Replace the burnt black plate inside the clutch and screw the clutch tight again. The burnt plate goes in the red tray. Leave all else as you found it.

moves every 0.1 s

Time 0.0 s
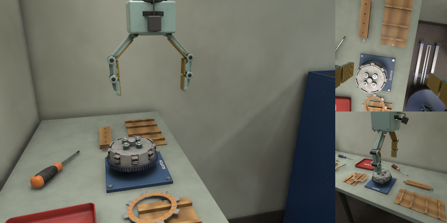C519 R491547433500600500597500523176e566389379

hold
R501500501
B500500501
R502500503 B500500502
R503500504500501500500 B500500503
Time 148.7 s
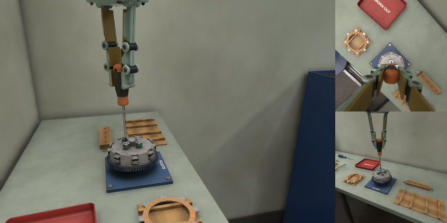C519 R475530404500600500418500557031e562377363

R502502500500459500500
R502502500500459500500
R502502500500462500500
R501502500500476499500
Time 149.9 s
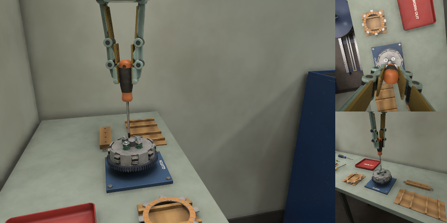C519 R478529409500600500401500511031e564376365

R513500522500520500500
R507500514501528499500
R502500504501536499500
R499501500501539499500
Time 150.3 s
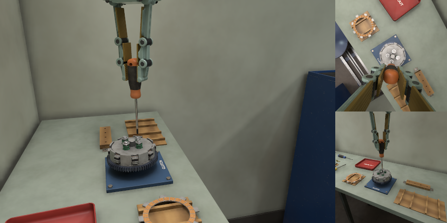C519 R482529415500600499410500545031e566376368

R499500500501540500500
R498500500500540500500
R498500500499539500500
R498501501499539500500
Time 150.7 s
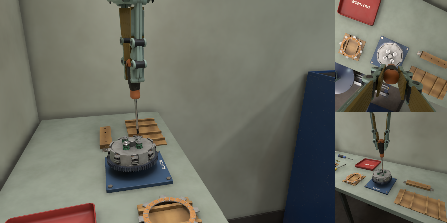C519 R481529415500600500458500591031e565376368

R499501502500540500500
R500500502500540500500
R500500501500540500500
R499500501500540500500
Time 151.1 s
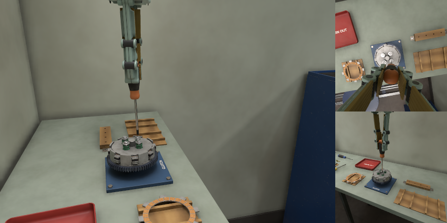C519 R481529415500600499517501599031e565376369

R499500501500540500500
R500500502500540500500
R501500502500540500500
R501500501500540500500
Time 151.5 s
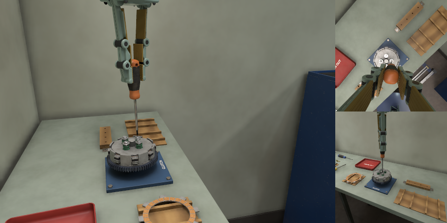C519 R481530416500600500570500571031e565377369

R500500501500540500500
R500500501500539500500
R501501501500537500500
R501502501500526500500
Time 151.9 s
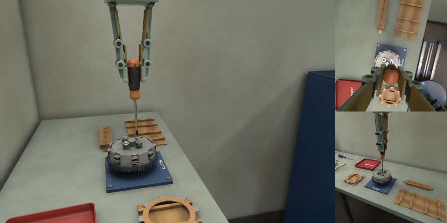C519 R481530416500600500598500520031e565377369

R501504500500513500500
R500505500500505500500
R500504500
hold
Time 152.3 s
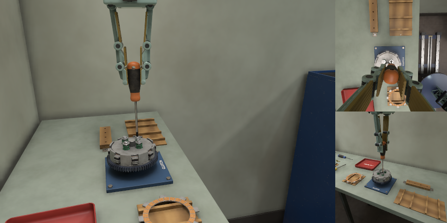C519 R481531417500600500600500507031e564377370

hold
R500503499500483500500
R499504499500466500500
R499503498500460500500
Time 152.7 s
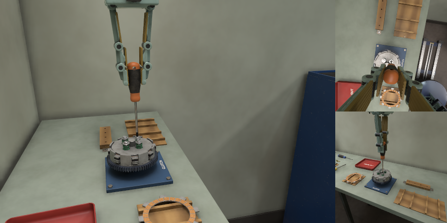C519 R481531416500600500595500531031e564377369

R499503499500460500500
R500503498500459500500
R500503498499459500500
R500503498499459500500
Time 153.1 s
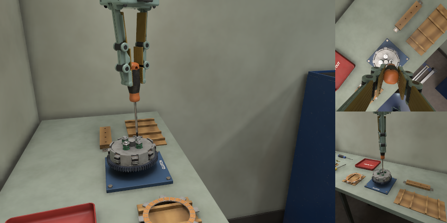C519 R480531416500600500561500579031e564377369

R500503498500459500500
R501503498500459500500
R501503498499460500500
R501503499499460500500
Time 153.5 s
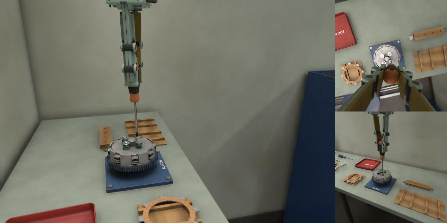C519 R481531415499600500506500600031e564377369

R501503499500459499500
R501503498500459499500
R501503499500459499500
R502503499500459500500
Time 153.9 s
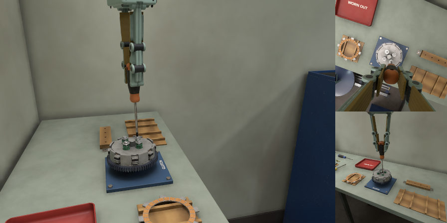C519 R481531415500600500448500585031e564377369

R502503499500460500500
R502503499500460499500
R501503500500459499500
R501503500500459499500
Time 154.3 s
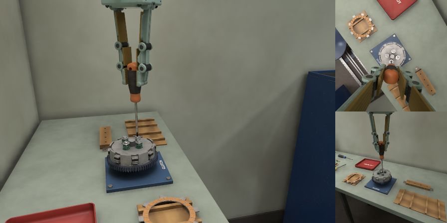C519 R481531415500600500409500541031e565376368

R502503500500460499500
R501503501500460499500
R501503501500459499500
R501503501500459499500
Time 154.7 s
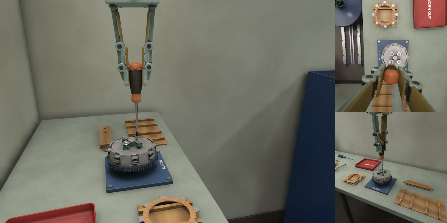C519 R482531415500600500402500483031e565376369

R501503501500460499500
R502503501500460500500
R501502501500463500500
R500498500500479500500
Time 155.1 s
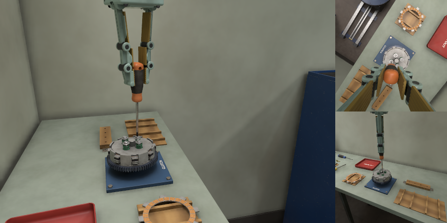C519 R483531415499600500427499431031e565376369

R499494500500499499500
R500494500500519500500
R500497499500534500500
R500500499500541500500
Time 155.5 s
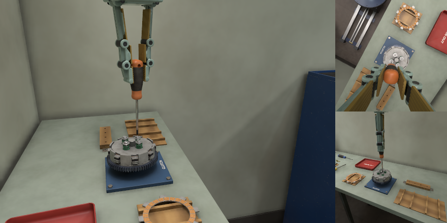C519 R482530415500600500414500449031e566376368

R499500499500541500500
R499500499500541500500
R499500499500541500500
R499500499500541500500
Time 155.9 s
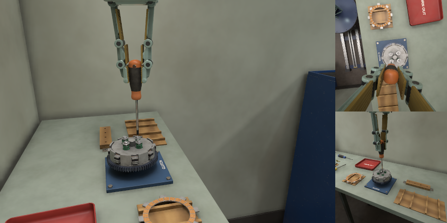C519 R482530415500600500400500510031e565376368

R498500499500541500500
R498500500500541500500
R499500500500541500500
R499500500500541500500
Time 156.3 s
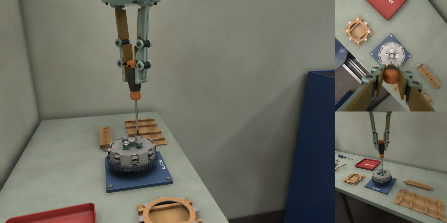C519 R481530415500600500425500566031e565376368

R498500501500541500500
R498500501500541500500
R499499501500541500500
R499499501500541501500
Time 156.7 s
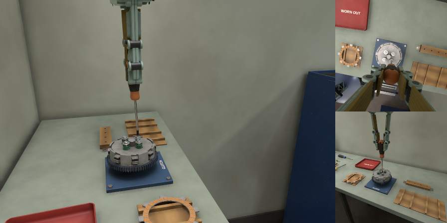C519 R481530415500600500478500597031e564376368

R499499501500541501500
R500500501500541500500
R500500502500541500500
R500500502500541500500
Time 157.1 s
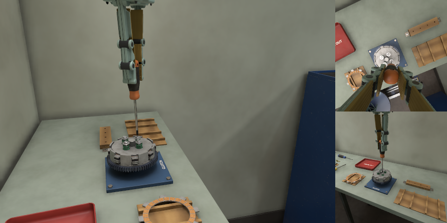C519 R480530415500600500539500592031e565376369

R500500501500542500500
R500500501500542500500
R501500502500541500500
R501499502500541500500
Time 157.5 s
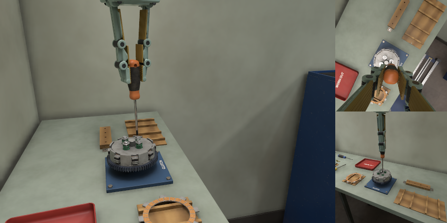C519 R481530416500600500586500552031e564377369

R501499501500541500500
R501500501500541500500
R501500501500541501500
R501500500500541501500
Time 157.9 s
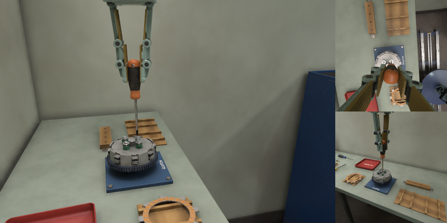C519 R481530417500600500600500492031e565376369

R502499500500541500500
R502500500500541500500
R502500500499539500500
R501502500499527500500
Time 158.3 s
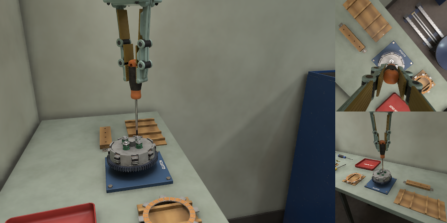C519 R482530417500600500577500436031e565376369

R500504500500513500500
R500505499500505500500
R500504499
R500503500
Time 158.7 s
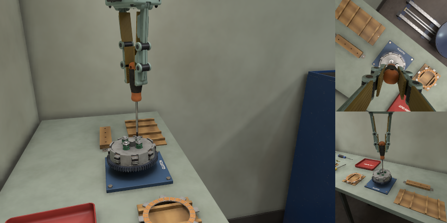C519 R482531417500600500568500427031e565377369

hold
hold
R499502500500483500500
R499502500500466500500
